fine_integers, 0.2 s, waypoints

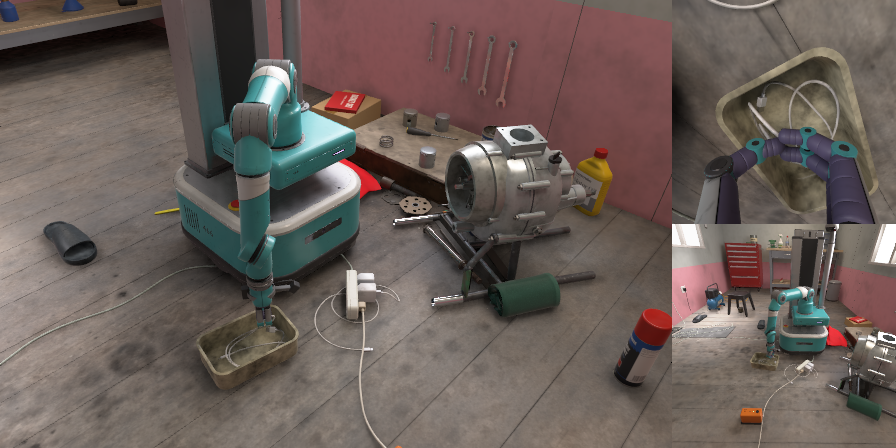R 314 -278 82, 0 1 -100, 83 -56 -1, 0, tips 0 -7 109, 10 2 109, -10 2 110. Camera 1058 -796 1021, -57 58 -59, 71 70 1
31420,-27765,8153,-27685,-14686,-10,0,0,-652,10897,967,209,10935,-967,223,10951

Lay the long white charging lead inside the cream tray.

31464,-29964,4747,-27735,-14727,29,21,0,161,10400,967,-350,10577,-967,-396,10574
